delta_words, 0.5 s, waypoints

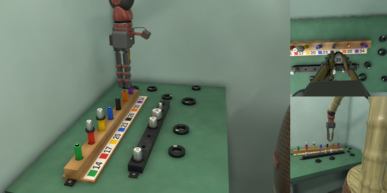R -78 324 895, -1 100 -1, 25 1 97, 28. Camera 1268, -1 40 92, 100 3 0

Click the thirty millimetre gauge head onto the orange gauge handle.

R left 15 down 4 away 62 tipaway 0 close 9
